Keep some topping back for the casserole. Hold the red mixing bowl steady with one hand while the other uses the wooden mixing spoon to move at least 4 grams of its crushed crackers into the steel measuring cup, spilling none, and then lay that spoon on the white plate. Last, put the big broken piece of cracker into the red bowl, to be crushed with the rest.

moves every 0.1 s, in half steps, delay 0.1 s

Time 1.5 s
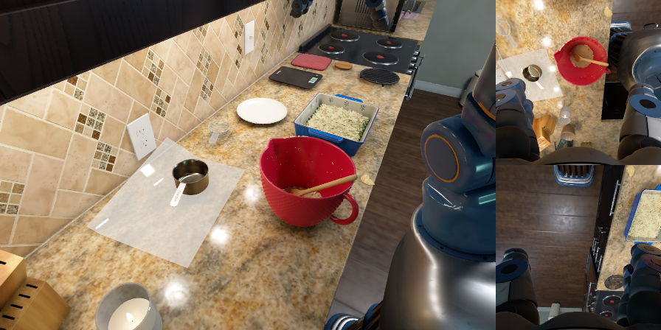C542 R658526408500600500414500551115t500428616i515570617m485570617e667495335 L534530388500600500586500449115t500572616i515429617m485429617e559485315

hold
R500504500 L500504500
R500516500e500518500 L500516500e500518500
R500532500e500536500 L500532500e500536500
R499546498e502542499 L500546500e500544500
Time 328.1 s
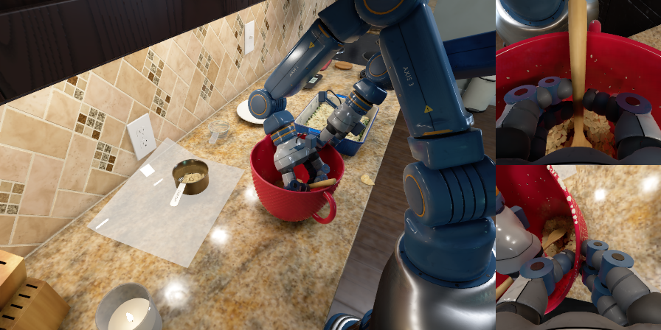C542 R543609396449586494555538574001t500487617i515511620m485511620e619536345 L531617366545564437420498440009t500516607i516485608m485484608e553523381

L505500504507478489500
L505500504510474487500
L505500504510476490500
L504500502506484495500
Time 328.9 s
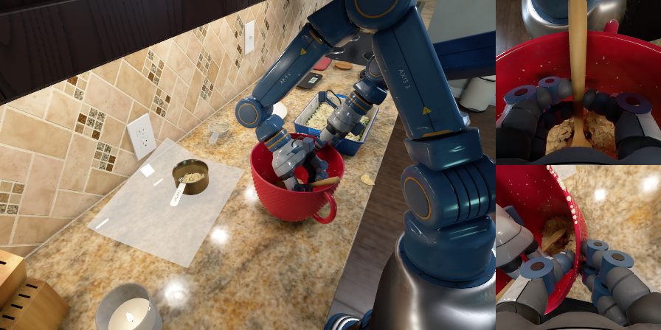C542 R543609396449586494555538574001t500487617i515511620m485511621e619536345 L533617367561563453433509426009t500516607i516485608m485484608e549524380

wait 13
Ri501497499m501498499
hold
hold
hold
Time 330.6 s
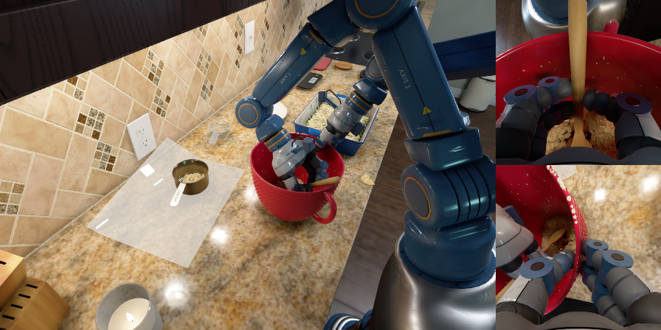C542 R543609396449586494555538574001t500487617i515511620m485511621e619536345 L533617367561563452433509426009t500516607i516485608m485484608e549524380

hold
hold
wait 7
L500500500503502498500t500499500i499501500
Lt500499500i500501500m500501500
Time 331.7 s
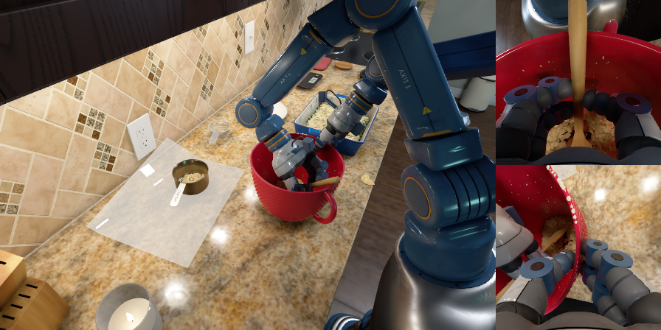C542 R543609396449586494555538574001t500487617i515511620m485511621e619536345 L533617367561563452433509426009t500516607i516485608m485484608e549524380

L500500500502502499500t500501500i500499500m500499500
hold
Lm500499500
Lm500499500
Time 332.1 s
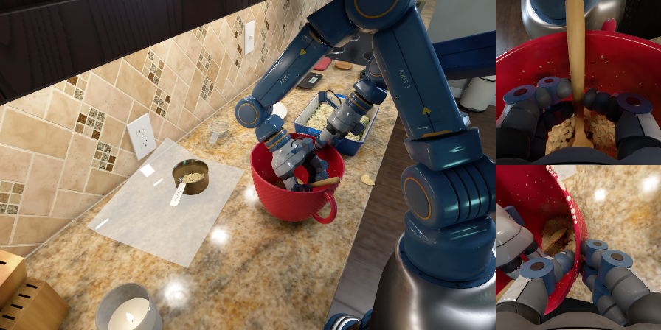C542 R543609396449586494555538574001t500487617i515511620m485511621e619536345 L532617367561563453432511427010t500517607i516484609m485484608e549524380

hold
Lt500501500
Lm500501500
hold
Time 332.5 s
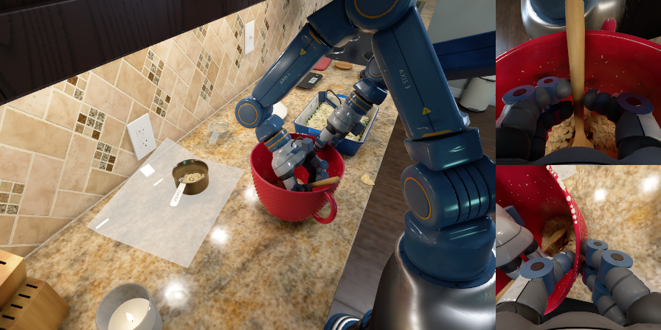C542 R543609396449586494555538574001t500487617i515511620m485511621e619536345 L533617367561563453432511427011t500517607i516484609m485483608e549524380

hold
hold
hold
hold
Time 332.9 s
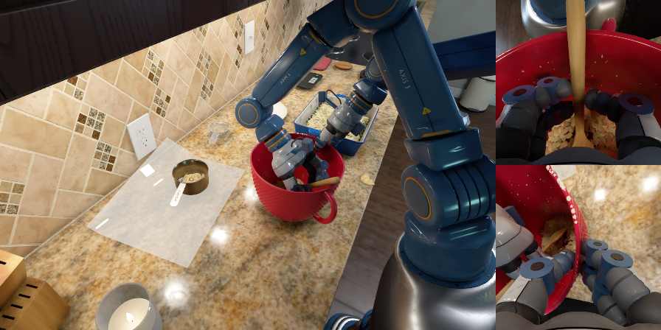C542 R543609396449586494555538574001t500487617i515511620m485511621e619536345 L533617367561563453432511427012t500518607i516484609m485484608e549524380

hold
Lt500499500
hold
hold
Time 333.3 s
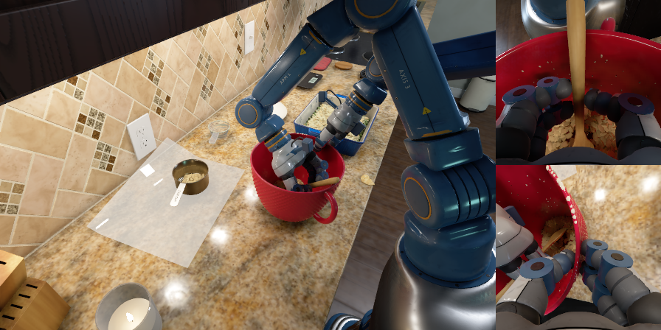C542 R543609396449586494555538574001t500487617i515511620m485511621e619536345 L533617367561563453432511427012t500518607i516484609m485484608e549524380

hold
Ri499497498
hold
Lt500500499
